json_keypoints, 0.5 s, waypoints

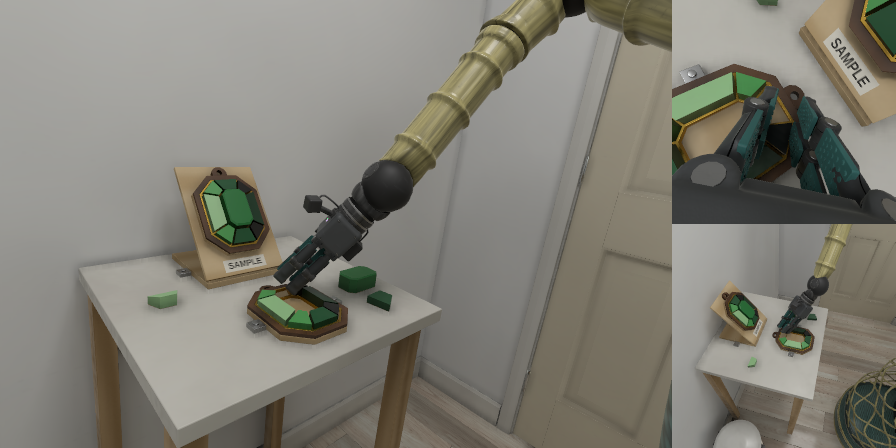R 704 -56 47, 45 45 -77, 70 -71 0, 24. Base. Camera 196 348 325, 69 -68 -26, -68 -73 11
{"arm": {"points": [650.1, -109.3, 140.2, 688.4, -40.0, 47.4, 719.6, -71.6, 47.2]}, "base": [0.0, 0.0, 0.000]}

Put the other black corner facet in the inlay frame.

{"arm": {"points": [650.8, -108.8, 147.8, 684.8, -36.2, 54.5, 723.1, -75.1, 54.1]}, "base": [0.1, 0.0, -0.001]}
